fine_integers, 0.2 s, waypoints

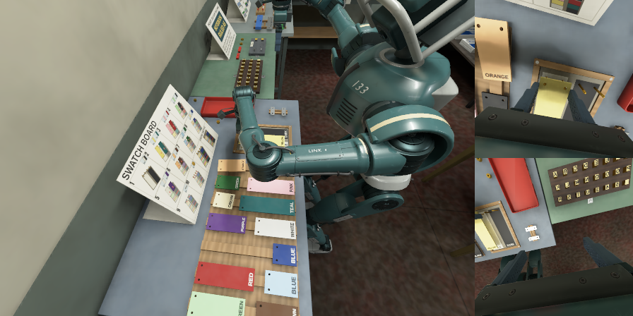R 333 -377 1088, 0 0 -100, -1 -100 0, 110. L 444 -33 852, 0 0 -100, -1 -100 0, 57. Base. Camera 361 584 1515, 12 -60 -79, -99 -13 -5
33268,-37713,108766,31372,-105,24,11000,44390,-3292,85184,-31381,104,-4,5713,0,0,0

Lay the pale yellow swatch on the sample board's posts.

33267,-37715,108764,31372,-105,24,11000,44392,-3293,84684,-31375,107,13,4590,-12,0,0
